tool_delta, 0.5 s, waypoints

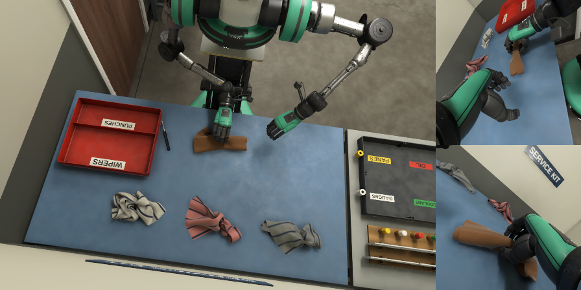R 113 1223 502, -8 82 -57, -10 -58 -81, 26, tips 15 26 124, 21 67 125, 4 67 125, -13 67 121, -28 69 109. L 337 1146 523, 0 100 -1, 92 0 38, 60, tips 15 -9 125, 21 -84 126, 4 -84 126, -13 -85 122, -28 -87 109. Base. Camera 2083, 6 93 36, 100 -7 0

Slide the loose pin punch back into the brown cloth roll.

R490521472516506492516t500493500i500509500m500508500r500509500l500509500 L499500500500500500501t499499500i500500500m500500500r501500500l500500500 B500500500
